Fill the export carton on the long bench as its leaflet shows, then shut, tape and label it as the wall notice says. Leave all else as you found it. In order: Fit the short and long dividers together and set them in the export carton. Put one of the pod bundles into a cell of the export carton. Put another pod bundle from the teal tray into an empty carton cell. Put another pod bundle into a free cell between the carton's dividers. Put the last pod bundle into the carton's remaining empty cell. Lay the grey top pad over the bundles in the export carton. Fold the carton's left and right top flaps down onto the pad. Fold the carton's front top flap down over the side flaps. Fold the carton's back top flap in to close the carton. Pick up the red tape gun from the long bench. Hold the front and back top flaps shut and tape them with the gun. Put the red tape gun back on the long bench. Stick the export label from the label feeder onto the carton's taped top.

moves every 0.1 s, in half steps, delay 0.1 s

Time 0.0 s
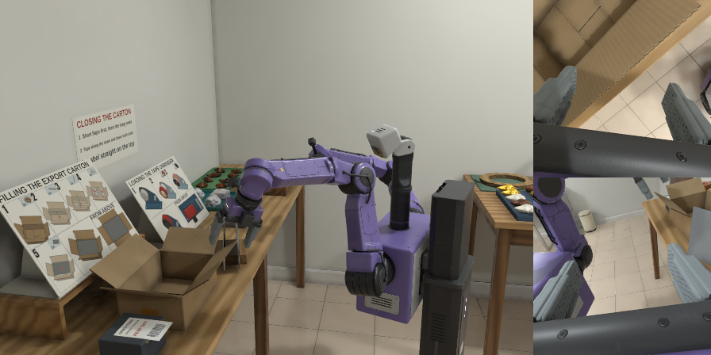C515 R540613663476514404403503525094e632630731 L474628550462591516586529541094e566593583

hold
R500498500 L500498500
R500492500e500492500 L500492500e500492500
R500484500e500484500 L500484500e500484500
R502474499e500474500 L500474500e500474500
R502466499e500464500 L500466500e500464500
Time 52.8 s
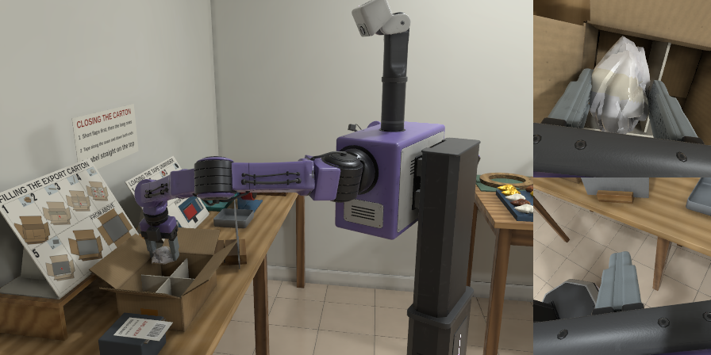C515 R567612686425555463456500590000e674601657 L423650577505598521598500478060e473570505

L523526494
L530516493
L535506492
L523502494
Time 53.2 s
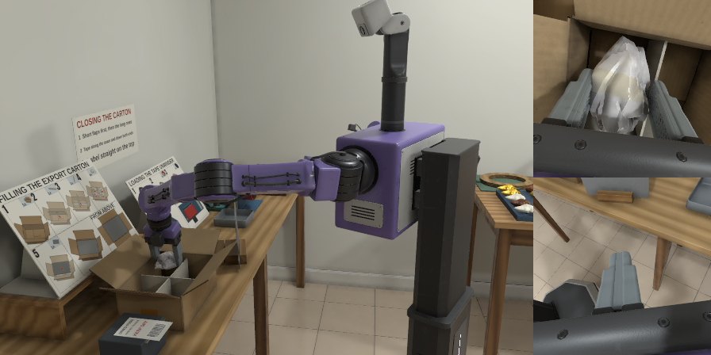C515 R567612686425555463456501590000e674601657 L427654576505598521598500478060e473571502

L502500499
L481504505
L470508507
L474516506
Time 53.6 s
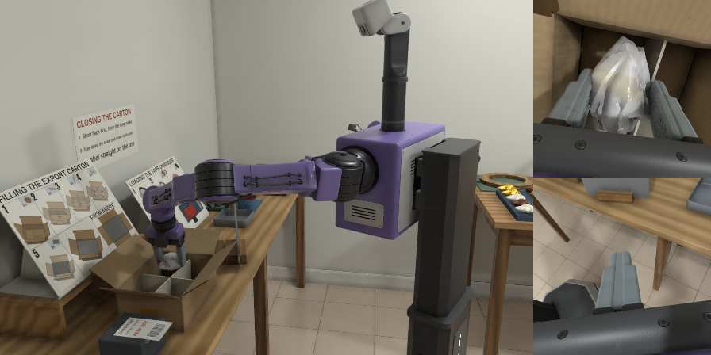C515 R567612686425555463456500590000e674601657 L426655576505598521598500478060e473571504

L483522504
L493528501
L493536501
L490538501
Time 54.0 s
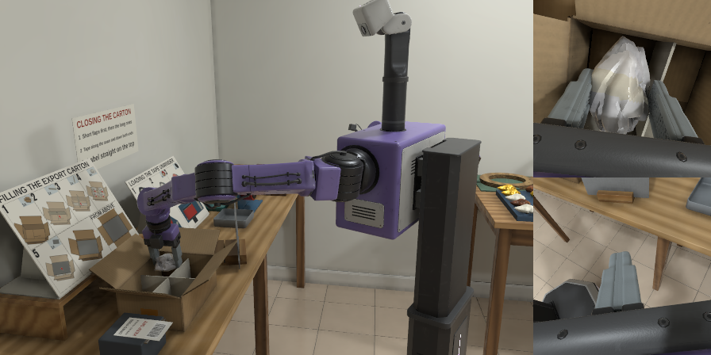C515 R568612685425554463456500590000e674601657 L425655577505598521598499478061e472572506

hold
L491528502
hold
hold
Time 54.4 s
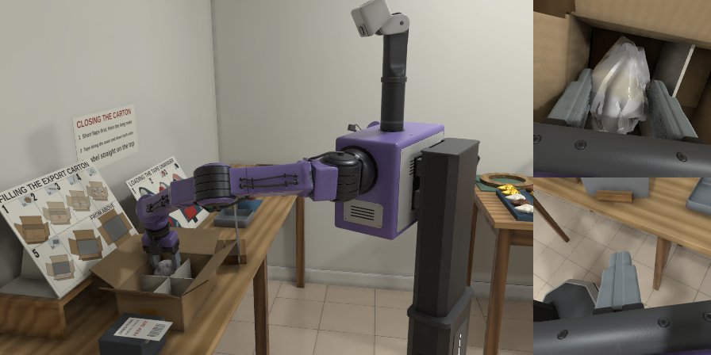C515 R567612686425555463456501590000e674601657 L423661577506598521598499478060e472574507

hold
hold
hold
hold
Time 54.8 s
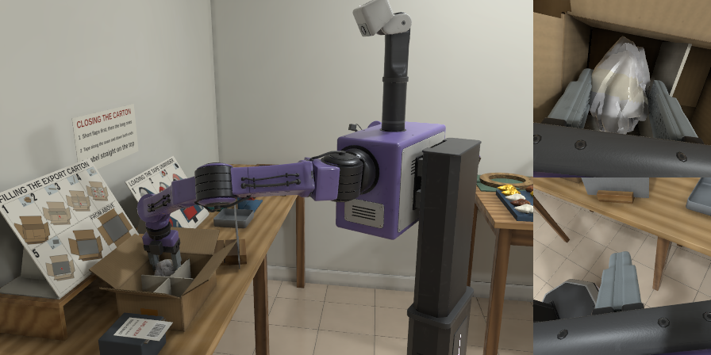C515 R567612686425555463457500590000e674601657 L424660577505598521598500478060e472574507

L498500501
hold
hold
hold
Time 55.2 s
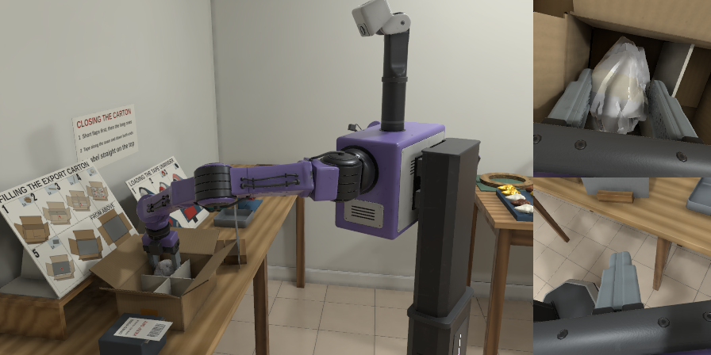C515 R567612686425555463456500590000e674601657 L424660577505598521598500478060e472574508

hold
hold
hold
L504500499
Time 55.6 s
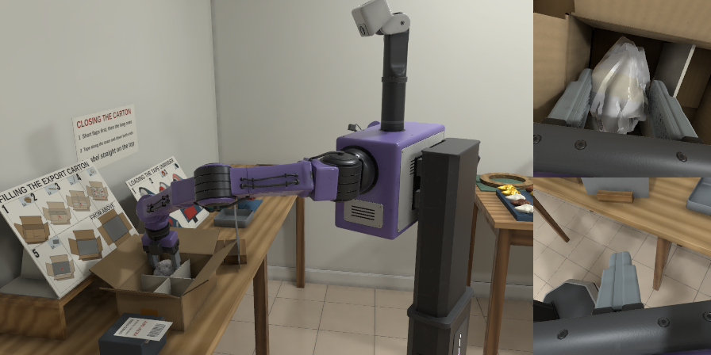C515 R567612686425555463456500590000e674601657 L423661577505598521598500478060e472574508

L507500496
L512500495
L512500495500498500500
L506498498
